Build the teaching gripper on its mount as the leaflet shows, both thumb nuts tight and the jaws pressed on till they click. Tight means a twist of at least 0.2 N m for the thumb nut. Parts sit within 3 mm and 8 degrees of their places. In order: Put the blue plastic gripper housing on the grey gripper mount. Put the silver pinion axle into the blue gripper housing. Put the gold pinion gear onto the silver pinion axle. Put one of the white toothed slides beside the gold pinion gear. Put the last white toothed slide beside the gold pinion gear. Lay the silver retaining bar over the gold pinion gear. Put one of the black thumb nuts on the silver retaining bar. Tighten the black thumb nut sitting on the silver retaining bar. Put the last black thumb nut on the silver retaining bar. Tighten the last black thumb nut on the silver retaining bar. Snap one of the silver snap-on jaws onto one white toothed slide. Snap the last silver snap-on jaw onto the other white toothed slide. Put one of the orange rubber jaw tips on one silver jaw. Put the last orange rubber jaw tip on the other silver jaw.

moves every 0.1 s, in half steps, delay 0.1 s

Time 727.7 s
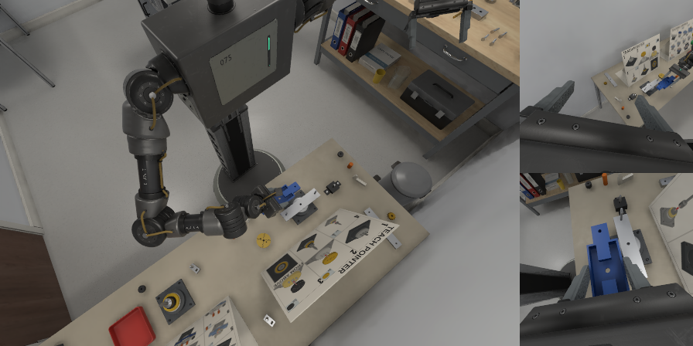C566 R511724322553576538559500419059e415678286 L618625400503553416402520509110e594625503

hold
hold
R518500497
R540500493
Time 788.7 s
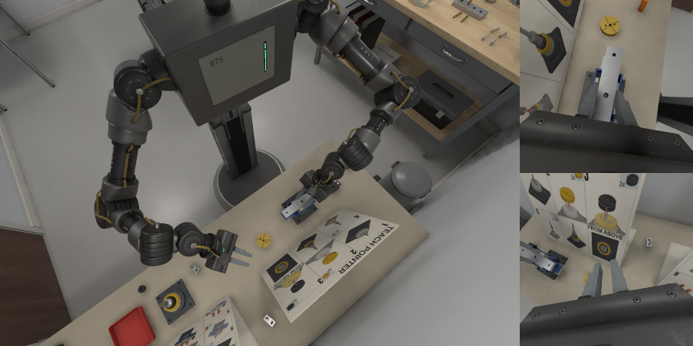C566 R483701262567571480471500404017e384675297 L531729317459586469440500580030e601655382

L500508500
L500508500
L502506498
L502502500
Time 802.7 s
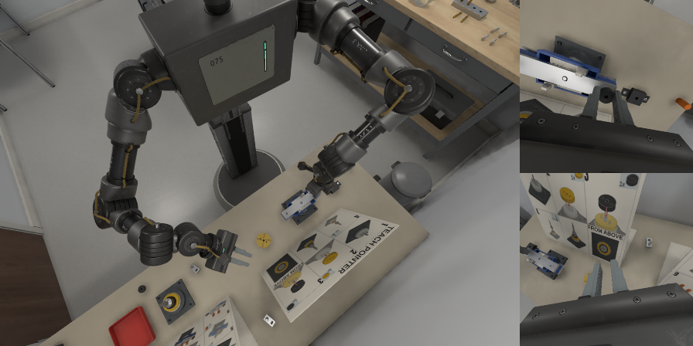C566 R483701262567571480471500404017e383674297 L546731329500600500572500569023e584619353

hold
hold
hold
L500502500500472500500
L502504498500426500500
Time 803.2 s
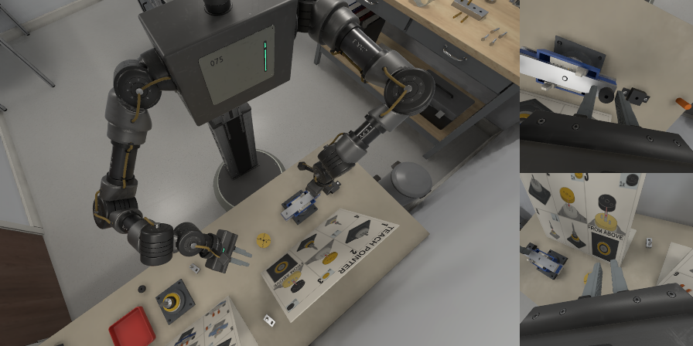C566 R483701262567571480471500404017e383674297 L546731329500600501572500569033e584619353

L504504500500392500500
L502502500500382500500
L500500500500380500500
L500500500500380498500
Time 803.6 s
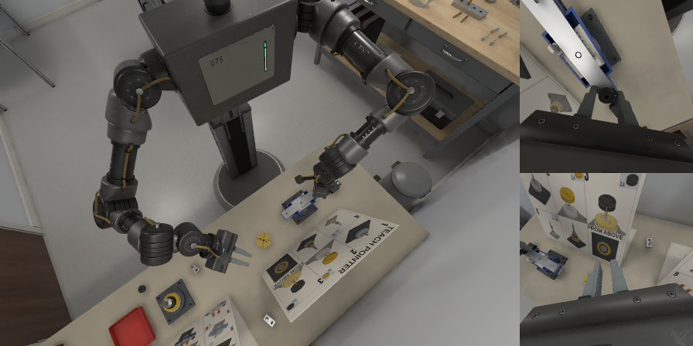C566 R483701262567571480471500404017e383674297 L547732329499600500507500600033e587624355

L500500500500380498500
L500500500500380500500e507522509
L500500500500380500500
L500500500500382500500
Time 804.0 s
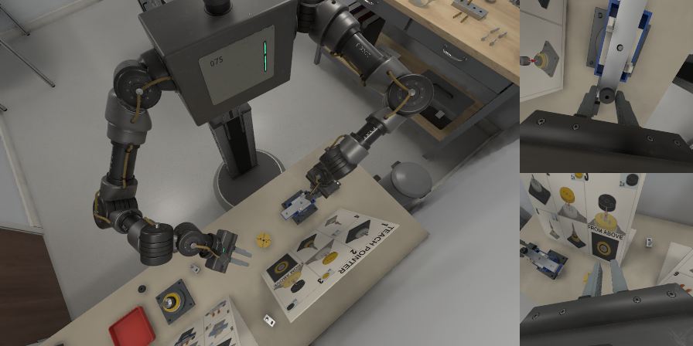C566 R483701262567571480471500404017e383674297 L547731329500600500431500572033e589629358

L500500500500380500500
L500500500500378500500
L500500502500380500500
L500500500500380500500
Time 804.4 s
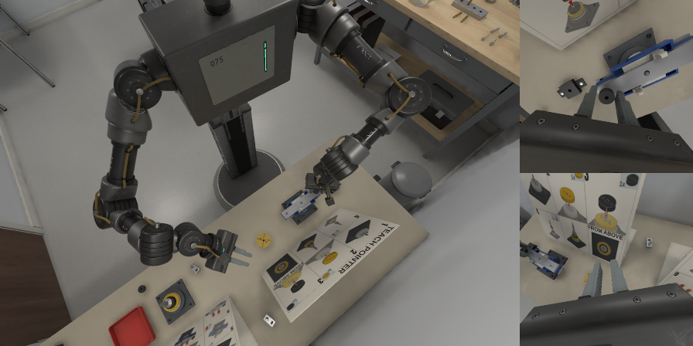C566 R483701262567571480471500404017e383674297 L547731329500600500400500497033e591634360

L500500500500380500500e498508502
L500502500502378500500e498494496
L500500500502380500500
L500500500500380500500e500496498
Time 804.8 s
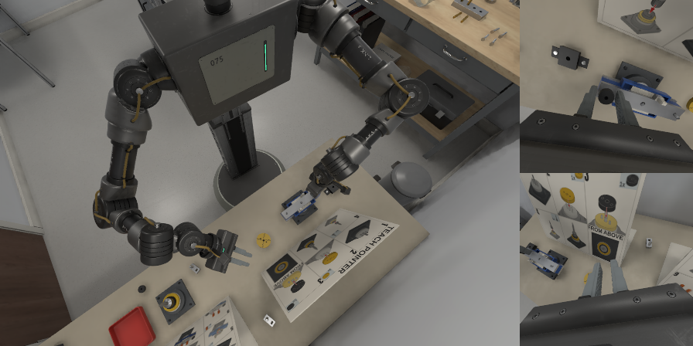C566 R483701262567571480471500404017e383674297 L547732329500600500435500424033e591636361

L500500500500380500500
L500498500500382500500e498498498
L500500502502380500500e498500498
L500498500500380500500e500500500
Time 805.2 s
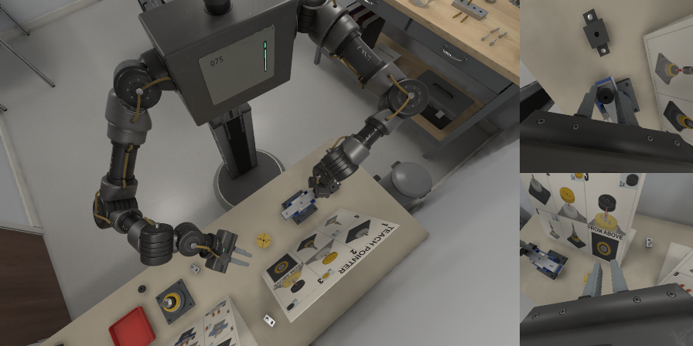C566 R483701262567571480471500404017e383674297 L547732329500600500513500401033e591637362

L500500500500380500500e500496498
L500500500500378500500
L500500500500380500500e500500500
L500500502500380500500e500500500
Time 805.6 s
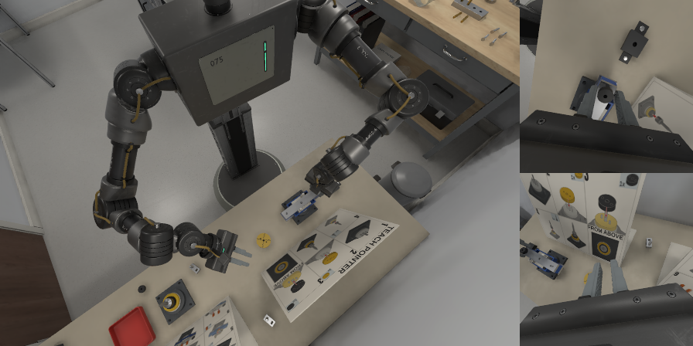C566 R483701262567571480471500404017e383674297 L547732329500600500582500443033e591637361

L500498500500380500500
L500500500500382502500e500516506
L500502500500408500500
L500500502500452500500
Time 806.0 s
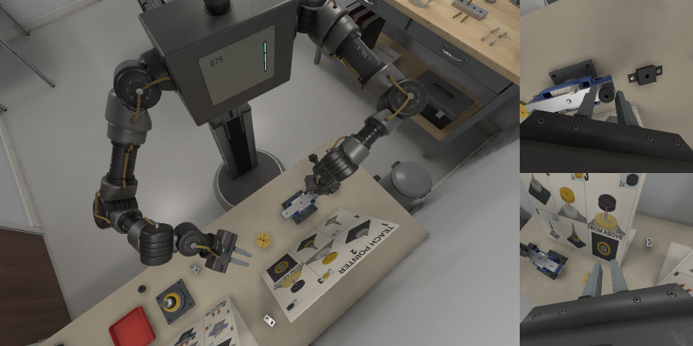C566 R483701262567571480471500404017e383674297 L547731329500600500598500521033e591639362

L500500502
L500500500500500500467
L500500500
hold
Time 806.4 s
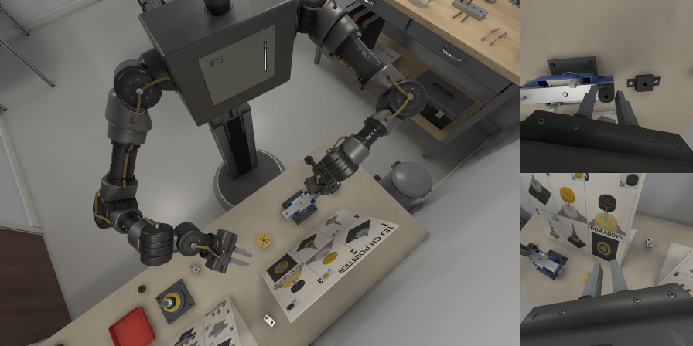C566 R483701262567571480471500404017e383674297 L547732329500600500595500532033e591640363

hold
hold
L500500500500528500500
L500500500500574500500
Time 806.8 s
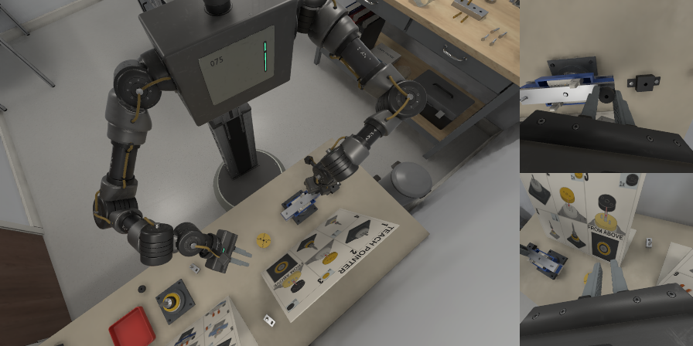C566 R483701262567571480471500404017e383674297 L547732329500600500595500531025e591640363

L500500502500606500500
L502500502500618500500e497472488
L502500502500620500500
L502500502500620500500
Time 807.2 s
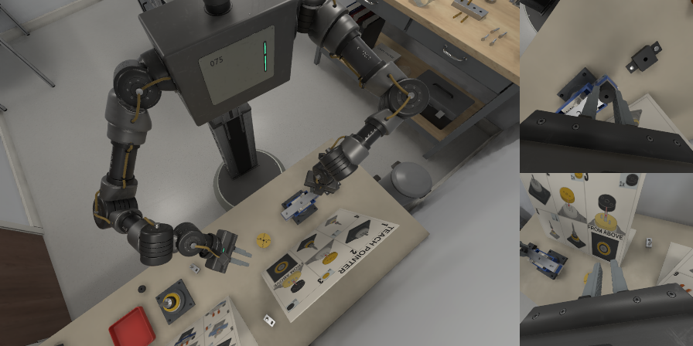C566 R483701262567571480471500404017e383674297 L546732329500600500592500460025e591636361

L502500500500620500500
L502500500500620500500e493470487
L504498500500622500500
L504498500500620500500
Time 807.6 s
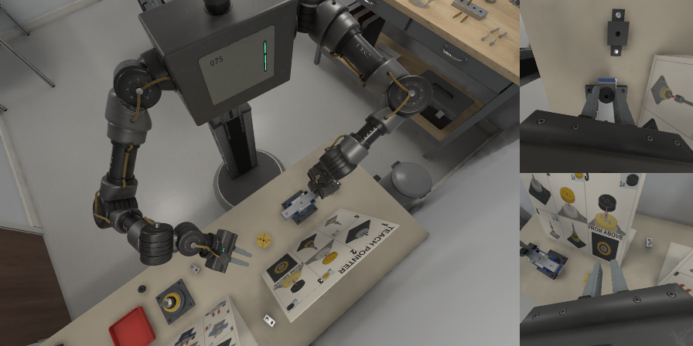C566 R483701263567571479471500404017e383674297 L546732329499600500532500405025e590631359

L504498500500620498500
L504498500500620498500e489468485
L504498500500620500500
L504498498498620500500e491482491
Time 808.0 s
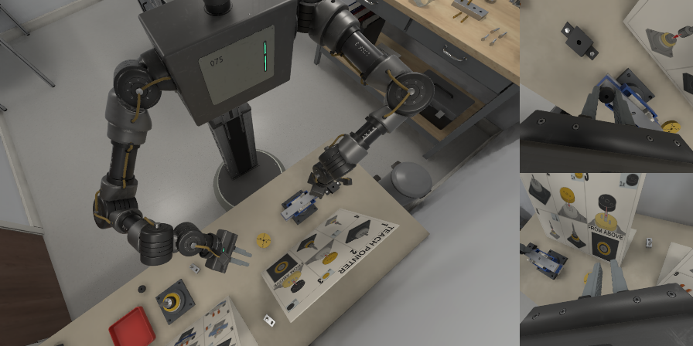C566 R483701263567571480471500404017e383674297 L546732329499600500452500412025e588626356

L504498498498622498500e496492496
L504498498498620500500e500498500
L502498498498620500500e500500500
L502498498498620500500
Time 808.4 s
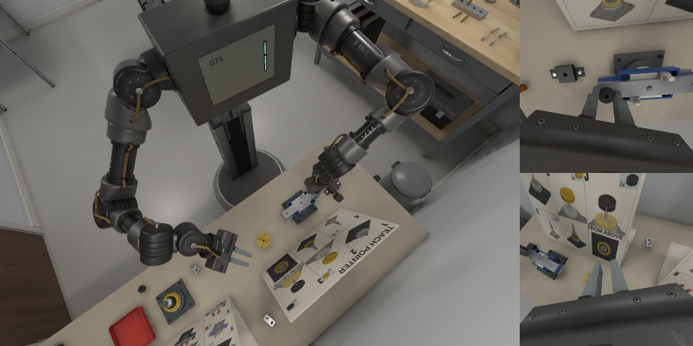C566 R483701262567571480471500404017e383674297 L546732330500600501405500467025e587624355

L502498498498620500500e500498500
L502498498498620500500
L500498498498620500500e504504504
L500498498500620500500
